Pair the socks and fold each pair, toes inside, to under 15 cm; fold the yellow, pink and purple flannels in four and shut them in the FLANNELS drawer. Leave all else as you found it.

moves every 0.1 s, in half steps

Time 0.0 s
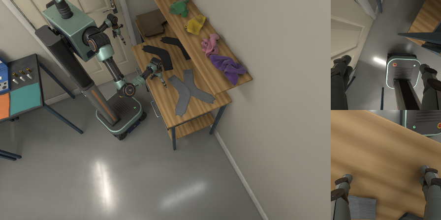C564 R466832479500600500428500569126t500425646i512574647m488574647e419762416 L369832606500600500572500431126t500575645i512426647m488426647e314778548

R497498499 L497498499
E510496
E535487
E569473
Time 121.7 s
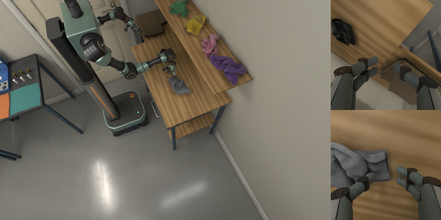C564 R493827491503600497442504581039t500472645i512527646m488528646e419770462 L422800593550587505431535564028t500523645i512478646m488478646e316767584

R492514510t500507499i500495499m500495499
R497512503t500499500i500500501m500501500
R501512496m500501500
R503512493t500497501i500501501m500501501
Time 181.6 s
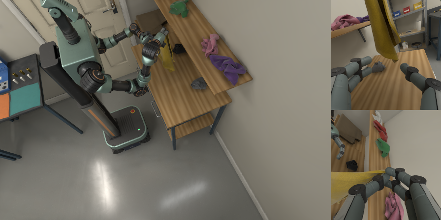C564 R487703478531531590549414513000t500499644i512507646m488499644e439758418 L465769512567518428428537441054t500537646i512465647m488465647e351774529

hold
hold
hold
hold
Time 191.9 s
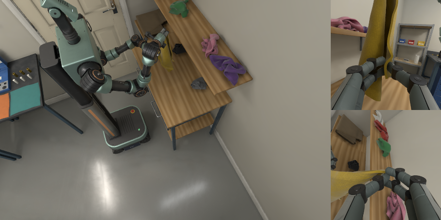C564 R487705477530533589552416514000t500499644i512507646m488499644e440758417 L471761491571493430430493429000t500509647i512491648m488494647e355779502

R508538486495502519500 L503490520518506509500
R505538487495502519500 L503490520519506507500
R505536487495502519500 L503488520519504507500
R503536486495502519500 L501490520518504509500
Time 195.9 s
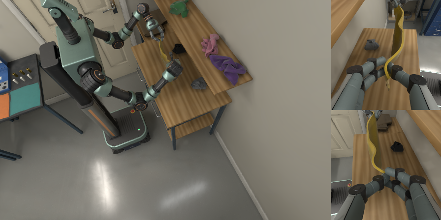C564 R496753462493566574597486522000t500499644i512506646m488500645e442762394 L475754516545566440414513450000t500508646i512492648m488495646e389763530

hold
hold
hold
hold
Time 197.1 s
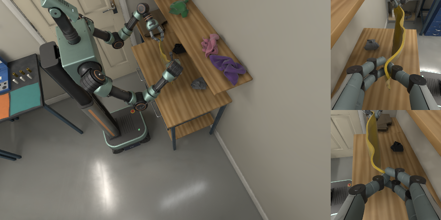C564 R496753462493566574597486522000t500499644i512506646m488500645e442762394 L475754516545566440414513450000t500508646i512492648m488495646e389763530

hold
hold
hold
hold
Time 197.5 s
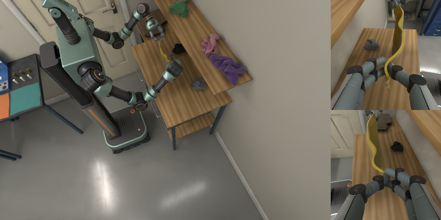C564 R496753462493566574597486522000t500499644i512506646m488500645e442762394 L475754516545566440414513450000t500508646i512492648m488495646e389763530

hold
hold
hold
hold
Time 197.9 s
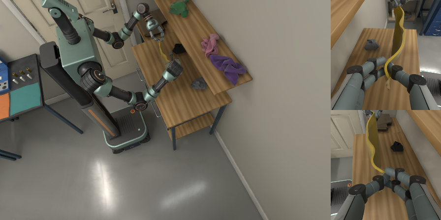C564 R496753462493566574597486522000t500499644i512506646m488500645e442762394 L475754516545566440414513450000t500508646i512492648m488495646e389763530

hold
hold
hold
hold
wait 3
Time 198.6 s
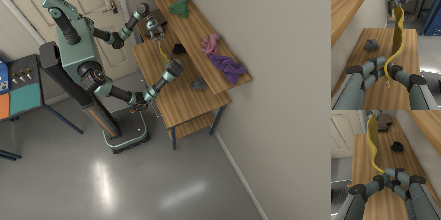C564 R496753462493566574597486522000t500499644i512506646m488500645e442762394 L475754516545566440414513450000t500508646i512492648m488495646e389763530

hold
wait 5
R503508499 L501512503
R506516500 L506524507
R510522502 L508530507
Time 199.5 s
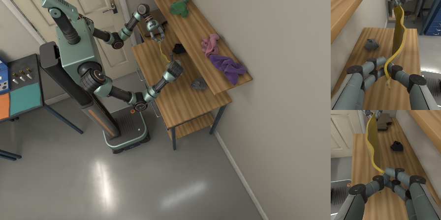C564 R497755462493567574597486522000t500499644i512506646m488500645e442763394 L476756517545566440414513450000t500508646i512492648m488495646e388763530

R510522502 L508528507
R510522502 L506530507
R508520501 L506530507
R508520501 L506530507
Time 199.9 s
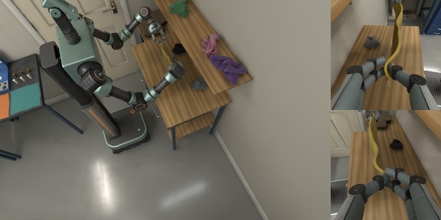C564 R500760463492566574597487522000t500499644i512506646m488500645e441763394 L478763519545566440414513450000t500508646i512492648m488495646e387764529

R510522502 L508528507
R510522502 L508528507
R508522501 L506528507
R501520498 L499524502
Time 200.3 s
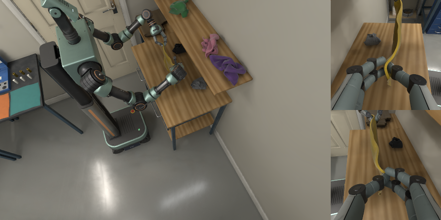C564 R502766463492566574597487522000t500499644i512506646m488500645e440763394 L480770520545566440414513450000t500508646i512492648m488495646e387765529

R494516498 L494520498
R491516496 L491516496
R489518496 L489518496
R489518496 L490518498
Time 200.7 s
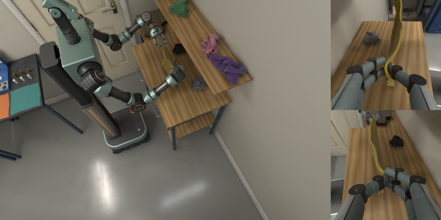C564 R501770463493566574597486522000t500499644i512506646m488500645e438765393 L479774520545566440414513450000t500508646i512492648m488495646e384766528

R489518496 L489518496
R483520493 L481520493
R476522491 L474520490
R470522488 L470522488
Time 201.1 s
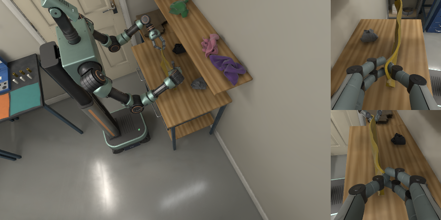C564 R498774462493567574597486522000t500499644i512506646m488500645e434768391 L476779519545566440414513450000t500508646i512492648m488495646e380769527

R468522488 L470522488
R470522488 L470524488
R470522488 L470524488
R472522489 L472522489
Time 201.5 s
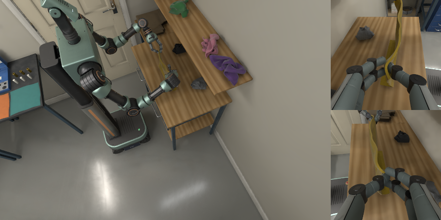C564 R492779459493566574597486522000t500499644i512506646m488500645e428771388 L470784516545566440414514450000t500508646i512492648m488495646e373772525

R474522490 L474520490
R476522491 L476520491
R476522491 L476522491
R476522491 L476522491
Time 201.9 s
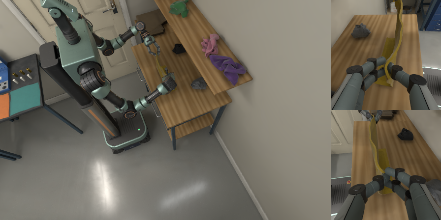C564 R487785457493566574597486522000t500499644i512506646m488500645e422773385 L465789514545566440414513450000t500508646i512492648m488495646e367774523

R476522491 L476522491
R476522491 L476522491
R474522490 L476522491
R474522490 L474524490
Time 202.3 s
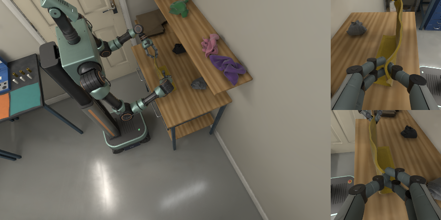C564 R482790455493567574597486522000t500499644i512506646m488500645e417775382 L460794513545566440414513450000t500508646i512492648m488495646e361776521

R472526489 L471526491
R472528489 L471526491
R472526489 L472526489
R474524490 L473526487
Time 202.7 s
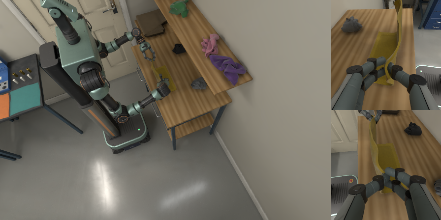C564 R477795453493566574597486522000t500499644i512506646m488500645e410776378 L454800511545566440414513450000t500508646i512492648m488495646e354777520

R472526489 L472526489
R472528489 L472526489
R474526490 L474524490
R483514493 L483514493
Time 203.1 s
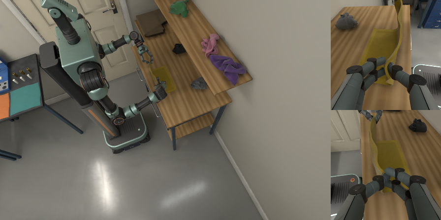C564 R471801451493566574597486522000t500499644i512506646m488500645e404777376 L449806508545566440414513450000t500508646i512492648m488495646e348777517

hold
hold
L500500500
hold
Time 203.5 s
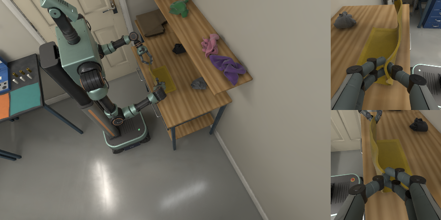C564 R471802451493566574597486522000t500499644i512506646m488500645e403777375 L448806508545566440414513450000t500508646i512492648m488495646e347777517

hold
hold
hold
hold
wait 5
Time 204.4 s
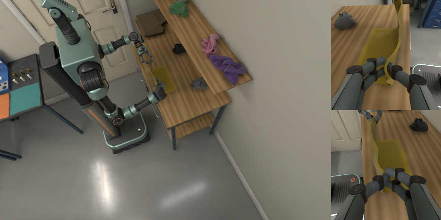C564 R470802451493566574597486522000t500499644i512506646m488500645e403777375 L448806508545566440414513450000t500508646i512492648m488495646e347777517

R508504501499500502500 L505502504499500502500
R517510505499502504500 L514506508
R523512507500502504500 L520508510499498504500
R524512505500502504500 L518508509499498504500
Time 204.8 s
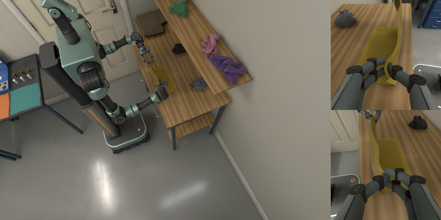C564 R474804452491566574597489521000t500499644i512506646m488500645e406777377 L452808510544567440414511449000t500508646i512492648m488495646e351777518

R524512505499502504500 L516506508499498504500
R521514506499502504500 L517506507499498504500
R521514506499502504500 L520510510498498506500
R523516507498502506500 L522514511498498506500
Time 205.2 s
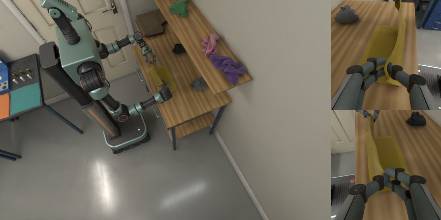C564 R480808453490567574598492520000t500499644i512506646m488500645e411776381 L456810512542567439415507448000t500508646i512492648m488495646e356777518

R525518508498502506500 L523516511499498504500
R525518508499502504500 L522516509499498504500
R525518508499504504500 L524516509499498504500
R523518507499504504500 L522516511499498504500
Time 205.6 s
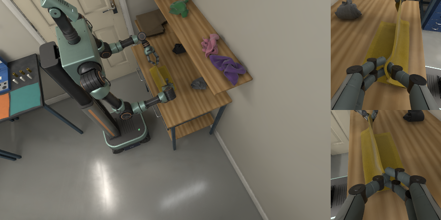C564 R485812455489567573598496518000t500499644i512506646m488500645e416775384 L461814514541568439415504447000t500508646i512492648m488495646e362776519

R523518507499502504500 L522514511499498504500
R525518508498502506500 L522516511498498506500
R525518508498502506500 L522516511498496506500
R523518507499502504500 L522516511497496503500
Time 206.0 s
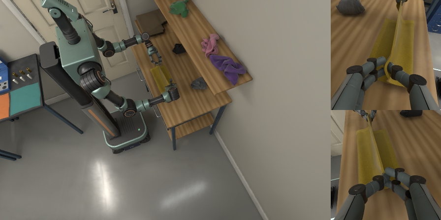C564 R491817457487568573599501517000t500499644i512506646m488500645e422773388 L466818516540568438416500445000t500508646i512492648m488495646e369774521

R521518506499502504500 L520516508497498503500
R521518506499502504500 L519516507499498504500
R520518508498502506500 L519516507499498504500
R520520508498502506500 L520516510499498504500
